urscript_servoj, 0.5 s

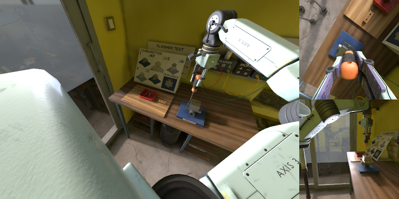R joints 27 116 -77 83 -65 104 -78, 714 181 1060, 0 1 -100, 63 77 0, 31. Torso joints 619. Base. Camera 215 56 1352, 53 50 -69, 69 -73 0
servoj([0.4634, 2.0183, -1.3451, 1.4496, -1.1303, 1.8214, -1.3578])
rq_move(189)
set_torso([0.619])
set_base([0.000, 0.000, 0.0000])

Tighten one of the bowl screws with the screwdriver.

servoj([0.4734, 2.0582, -1.3952, 1.4516, -1.0940, 1.7736, -0.1584])
rq_move(209)
set_base([0.000, 0.000, 0.0001])
